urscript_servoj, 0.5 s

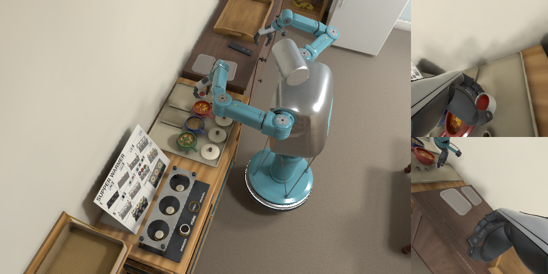R joints 117 119 -80 135 96 -72 7, 355 -438 178, 0 0 -100, 99 16 0, 37, tips 15 21 124, 24 73 125, 7 73 125. L joints 103 -2 -94 75 56 -103 115, 591 -10 68, 0 0 -100, -76 -64 0, 37, tips 15 -18 124, 23 -71 126, 6 -70 126. Torso joints 164. Base. Camera 165 1256 1579, 17 -54 -82, -94 -33 3
servoj([2.0427, 2.0811, -1.3926, 2.3487, 1.6746, -1.2482, 0.1224]) # right
rq_move(156) # right
set_thumb([0.015, 0.021, 0.124]) # right
set_index([0.024, 0.073, 0.125]) # right
set_middle([0.007, 0.073, 0.125]) # right
servoj([1.7979, -0.0421, -1.6375, 1.3134, 0.9697, -1.7951, 2.0130]) # left
rq_move(156) # left
set_thumb([0.015, -0.018, 0.124]) # left
set_index([0.023, -0.071, 0.126]) # left
set_middle([0.006, -0.070, 0.126]) # left
set_torso([0.164])
set_base([0.000, 0.000, 0.0000])

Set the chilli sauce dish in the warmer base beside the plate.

servoj([2.0421, 2.0817, -1.3950, 2.3483, 1.6734, -1.2464, 0.1214]) # right
set_thumb([0.015, 0.020, 0.124]) # right
servoj([2.0497, 0.1799, -1.7344, 1.6147, 1.2343, -1.8051, 2.1464]) # left
rq_move(194) # left
set_thumb([0.016, -0.032, 0.122]) # left
set_index([0.023, -0.063, 0.124]) # left
set_middle([0.007, -0.063, 0.124]) # left
set_base([0.000, 0.000, 0.0001])
